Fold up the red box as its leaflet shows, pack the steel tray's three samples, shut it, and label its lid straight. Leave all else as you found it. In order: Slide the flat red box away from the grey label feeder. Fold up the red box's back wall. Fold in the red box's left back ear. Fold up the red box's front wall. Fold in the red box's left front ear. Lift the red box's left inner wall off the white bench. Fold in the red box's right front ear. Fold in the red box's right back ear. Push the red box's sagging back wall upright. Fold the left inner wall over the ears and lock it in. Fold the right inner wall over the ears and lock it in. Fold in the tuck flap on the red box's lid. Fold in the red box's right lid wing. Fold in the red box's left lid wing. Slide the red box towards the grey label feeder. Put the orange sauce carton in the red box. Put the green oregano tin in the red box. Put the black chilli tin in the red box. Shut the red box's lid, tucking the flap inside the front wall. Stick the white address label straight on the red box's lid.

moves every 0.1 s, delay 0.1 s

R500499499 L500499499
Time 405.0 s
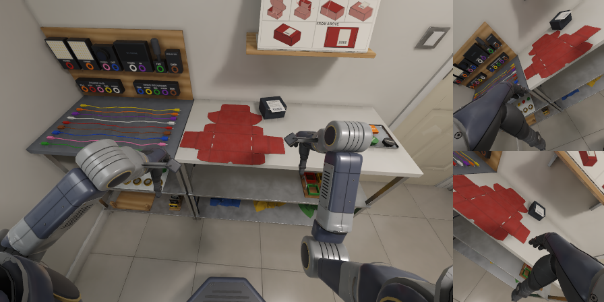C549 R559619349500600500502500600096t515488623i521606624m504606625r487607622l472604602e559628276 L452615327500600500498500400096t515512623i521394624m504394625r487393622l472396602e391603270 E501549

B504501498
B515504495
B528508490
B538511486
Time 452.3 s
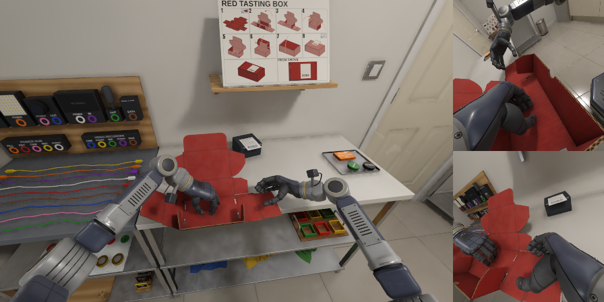C535 R532629363416551480478503598060t515509624i521584625m504584625r488585622l472587609e595619273 L481640353502600493401501485015t516467623i521437625m504437624r488434622l472432609e414604292 E493536

R499500499
hold
Rt501501500i500501500
Rt521508501i501512499m500507501r500502500
Rt546534492i502527494m500522502r499512500l498505499
Rt554557475i504544483m500546494r497533495l495513495
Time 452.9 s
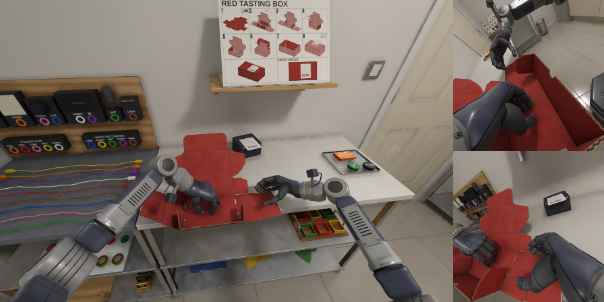C535 R532629363417551480478502598061t526513625i521591625m504588626r488586622l472587609e595619273 L481640353502600493401501485015t516467623i521437625m504437624r488434622l472432609e414604292 E493536

Rt533573458i505545475m501559478r496548483l490527485
Rt495568455i503528482m501540481r496540482l491527482
Rt482543470r498523486l493522482
Rt488516490i501505495m500506494r499510492l497507493
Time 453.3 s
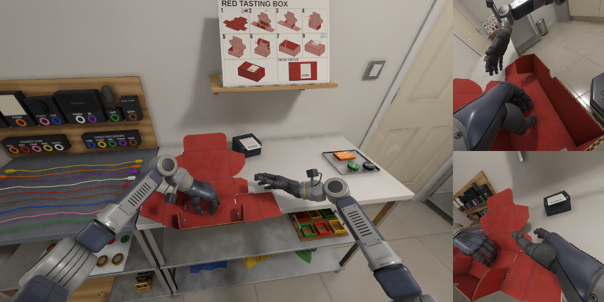C535 R532629363417551480478502598034t568593581i526638602m504646609r483635606l463615594e595619273 L481640353502600493401501485015t516467623i521437625m504437624r488434622l472432609e414604292 E493536

Rt496500502i501498502m500490508r500502498l499502497
Rt496490512i502489510m500438519r502466517l501486510
Rt487484516i502475519m501397491r505414507l508446514
Rt479479516i502478515m501408448r507401464l516420487
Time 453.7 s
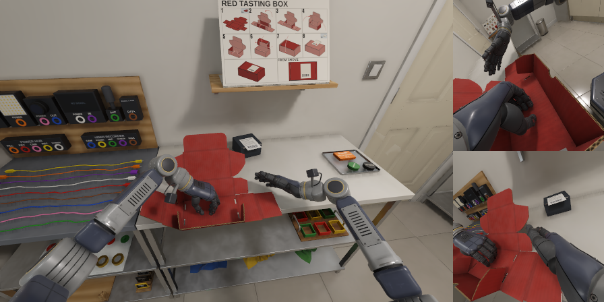C535 R532629363417551480478502598011t556596583i528633607m504611626r484622614l462612595e595619273 L481640353502600493401501485015t516467623i521437625m504437624r488434622l472432609e414604292 E493536

Rt480484511m502452442r505435439l514434459
Rt487493502i500490504l511471453
Rt495498499l505496476
Rt498499499m500501495
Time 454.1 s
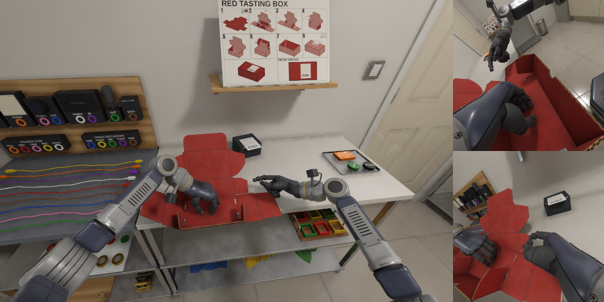C535 R532629363417551480478502598000t534579596i529612620m506539569r490538561l477537560e595619273 L481640353502600493401501485015t516467623i521437625m504437624r488434622l472432609e414604292 E493536

R498503507497500499500i500499501l501501496
R494514528488500498500t500499500r500500499l500500498
R489521544482500497500l500500498
R475512529487501498500t500500499m500500499l500500499
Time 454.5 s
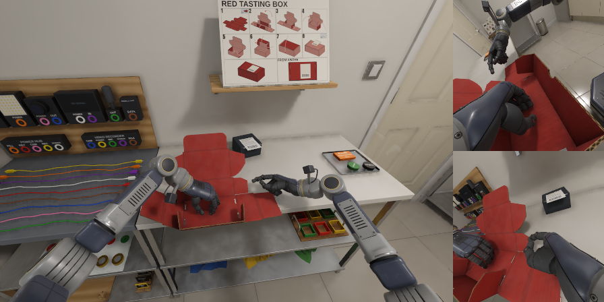C535 R530634371418550473478515596000t533578595i529610621m506540565r490538559l478537555e593613287 L480640353502600493401501485015t515468623i521437625m504437624r488434622l472432609e414604292 E493536

R463500502t499500500e493496512
R477492475l500501499e506506485
R498489458e514513467
R496491455e511515465
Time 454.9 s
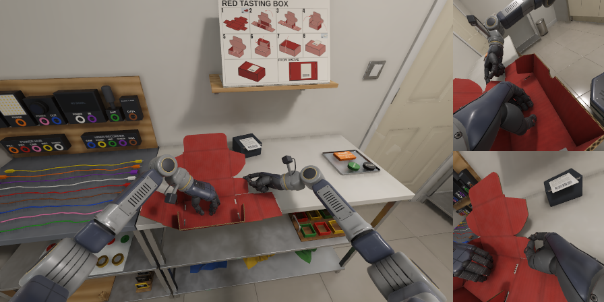C536 R521634368418549471479522595000t533578594i529611621m506540564r490538558l478537554e595615282 L481640353502600493401501485016t516468623i521437625m504437624r488434622l472432609e415604291 E493536

R481495460
R465500476500504497500i500497501
R455505493500509495500
R457509504500509496500i500496501
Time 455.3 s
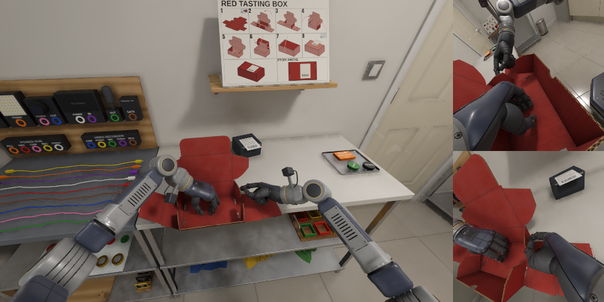C535 R511632356418552476486522596000t532578594i528612621m506540564r490538558l478538554e593619276 L480640353502600493401501485016t515468623i521437625m504437624r488434622l472432609e414604292 E493536

R470511510500507497500i501497501
R499501503500499500500
R527489492500491504500e513494492
R542487494500489505500i500501500
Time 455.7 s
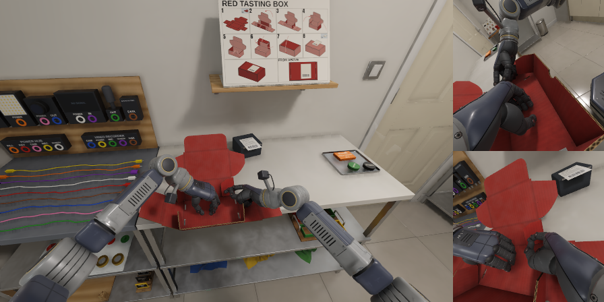C535 R505634357418553479490523597000t532578594i529607622m506540564r490538558l478538554e594619277 L481640353503600493401501485016t516468623i521437625m504437624r488434622l472432609e415604292 E493536

R542492502500489504500i500502499
R530498512504491504500
R516502520510494505500
R503505524514495506500
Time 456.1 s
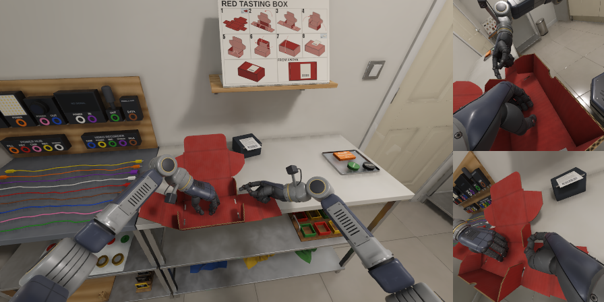C535 R520631359418548469474517595000t532578594i529609621m506540564r490538558l478538554e594618278 L480640353502600493401501485016t515468623i521437625m504437624r488434622l472432609e414604292 E493536

R494507526517495507500
R491508526518495507500
R493508525518496506500
R496505516512498504500
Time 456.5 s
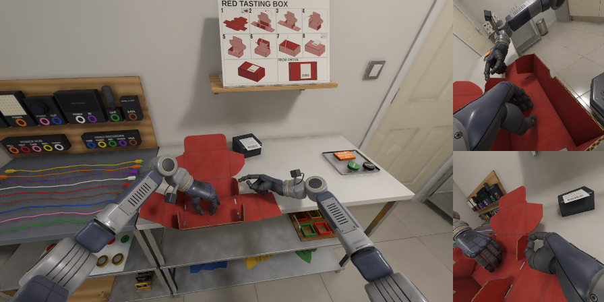C535 R518634372415546476466486593000t532578594i529609621m506540564r490538558l478538554e586620285 L481640353502600493401501485016t515468623i521437625m504437624r488434622l472432609e414604292 E493536

R498502505
hold
hold
hold
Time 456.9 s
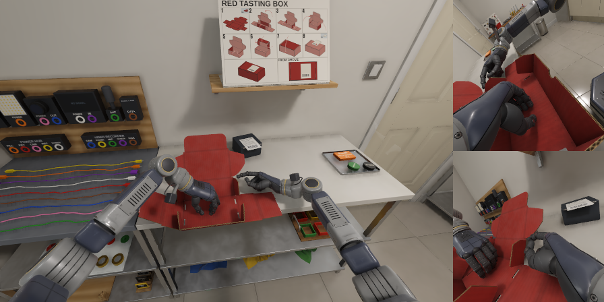C535 R518635374414546477466482592000t532578594i529609621m506540564r490538558l478538554e584620286 L481640353502600493401501485016t515468623i521437625m504437624r488434622l472432609e414604292 E493536

Rt501493509i499503499m500500504r500500501
Rt499464528i497510494m499506524r500499514l501499504
Rt493423530i494515491m499534547r498516544l500501527
Rt489402509i494515489m499578543r496561554l496531550
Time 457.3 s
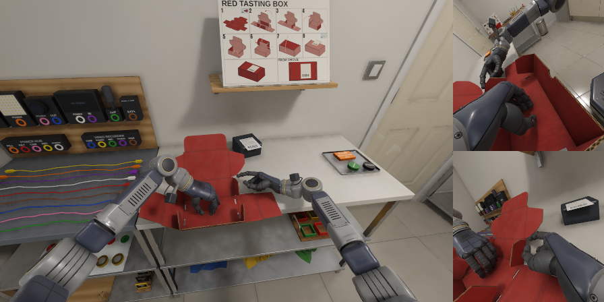C535 R518635374414546477466482592019t532547621i526617617m505545589r490536575l479535561e584620286 L481640353502600493401501485016t515468623i521437625m504437624r488434622l472432609e414604292 E493536

Rt487425492i496509493m499583520r496589532l490575536
Rt489456484i498505496r499573506l489583505
Rt492480487i499507494m499522492l495556484
Rm500508496r501513494l501520486
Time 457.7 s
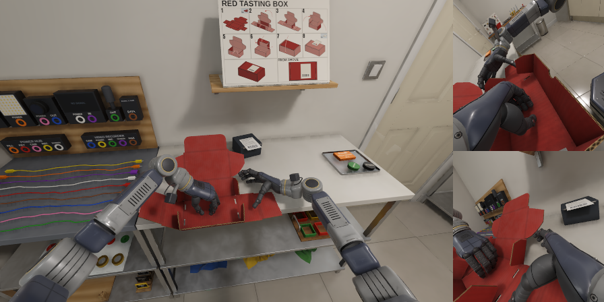C535 R518635374414546477466482592096t517469612i521626610m504627609r487623609l468616592e584620286 L481640353502600493401501485016t515468623i521437625m504437624r488434622l472432609e414604292 E493536

Rt500495495i500507495m500503499r501508495l502507493
Rt501498498l501505494
R496503498498500494500r500503498e506494503
R492508496495500486500t499500498i501498501e512488505
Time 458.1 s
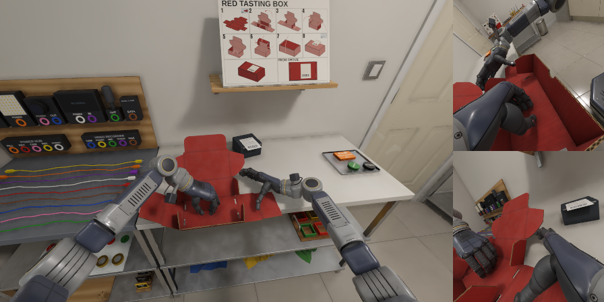C535 R517636373416549477465485593096t517464607i521633605m504630608r488630604l469624584e585619286 L481640353502600493401501485016t515468623i521437625m504437624r488434622l472432609e414604292 E493536

R483509494495501486500i500497502
R471505493497501492500i500497502
R475503486500500500500
R492503478503500507500
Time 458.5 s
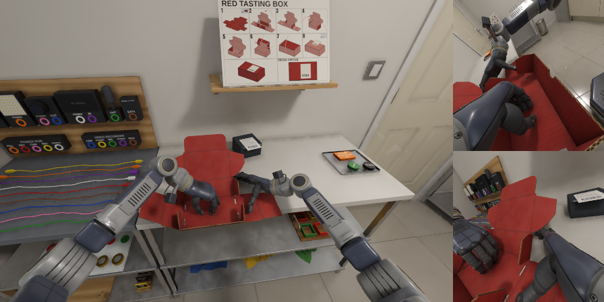C535 R508639368421556475465492593096t515464606i521630607m504630608r487631604l469625583e586618286 L481640353502600493401501485016t516468623i521437625m504437624r488434622l472432609e415604291 E493536

R504503473504500510500
R506503472504500511500e493522465
R497504479503506508500e489521464
R485504488502516503500i501499501e482521463
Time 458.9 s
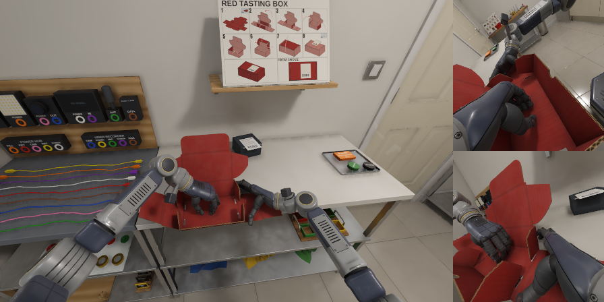C535 R509640359413547482471483594096t515464606i520631606m504630608r487631604l469625583e582629270 L480640353502600493401501485016t515468623i521437625m504437624r488434622l472432609e414604292 E493536

R486496495498515503500
R495487498493506507500i502497503
R500485499491500511500
R500487499491498513500i502497502
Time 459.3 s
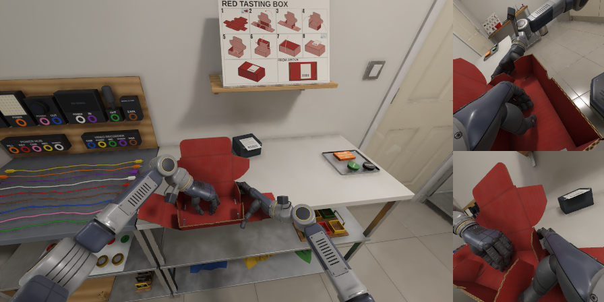C535 R506636358407537491486489598096t513464606i520631607m504630608r487631604l469625583e579632264 L480640353502600492401501485016t515468623i521437625m504437624r488434622l472432609e414604292 E493536

R498491498492498515500i502497502
R498493497493499516500t503500500
R498495498495499512500
R498497499498500506500t503500500
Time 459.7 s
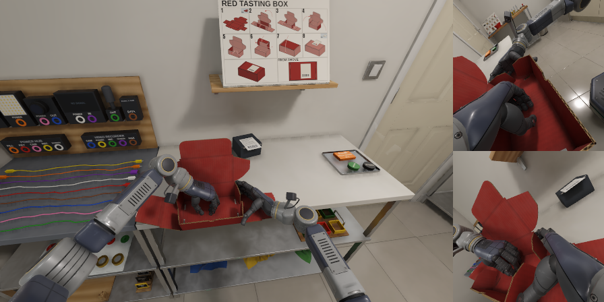C535 R506632358402515486485496599096t514463606i521630607m504630608r487631604l469625583e576633263 L481640353502600492401501485016t515468623i521437625m504437624r488434622l472432609e414604292 E493536

Rt503500500
hold
Rm500499501r500499501l500499502
R498501500t501501501i500498501r500494506l502495506
R497503501500500500500t500505504i500496502
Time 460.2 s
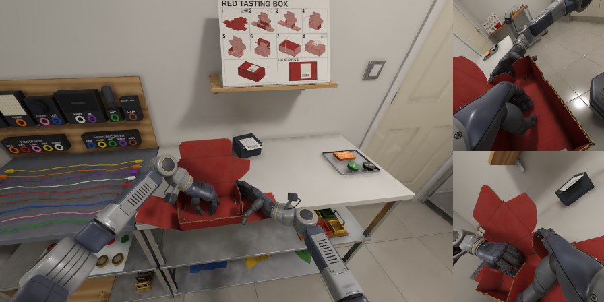C535 R506632358402513486485496599096t515463606i521630607m504630609r487630605l469625584e575634263 L480640353502600492401501485016t515468623i521437625m504437624r488434622l472432609e414604292 E493536

R497505502500500501500i500497502m500499500r500495504
R498507501500500502500t499505504
R498507500
R498507500t498503502
